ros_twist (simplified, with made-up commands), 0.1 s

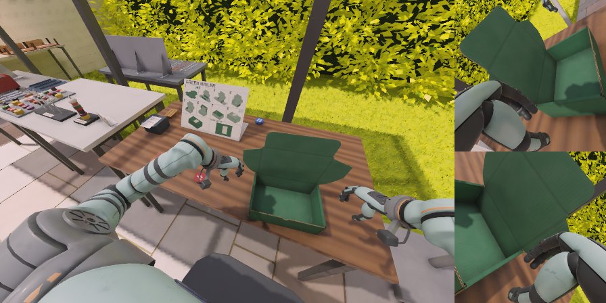R 421 -189 182, 5 3 -100, 87 50 5, 39, tips 13 14 104, 18 65 106, 4 65 105. L 385 164 177, 7 -6 -100, -77 63 -9, 29, tips 12 -18 105, 18 -60 105, 4 -60 105. Base. Head 26 42. Camera 108 36 621, 61 32 -72, 43 -90 -3

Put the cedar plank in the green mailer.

right_twist: {linear: {x: 0.000, y: 0.000, z: 0.000}, angular: {x: 0.00, y: 0.00, z: 0.00}}
right_gripper: {position: 0.039}
right_thumb: {thumb_x: 0.000, thumb_y: 0.000, thumb_z: 0.000}
right_index: {index_x: 0.000, index_y: 0.000, index_z: 0.000}
right_middle: {middle_x: 0.000, middle_y: 0.000, middle_z: 0.000}
left_twist: {linear: {x: 0.000, y: 0.000, z: 0.000}, angular: {x: 0.00, y: 0.00, z: 0.00}}
left_gripper: {position: 0.031}
left_thumb: {thumb_x: -0.003, thumb_y: 0.019, thumb_z: 0.004}
left_index: {index_x: 0.000, index_y: -0.019, index_z: 0.010}
left_middle: {middle_x: 0.000, middle_y: 0.000, middle_z: 0.000}
cmd_vel: {linear: {x: 0.000, y: 0.000}, angular: {z: 0.00}}
head: {pan: 0.00, tilt: 0.00}
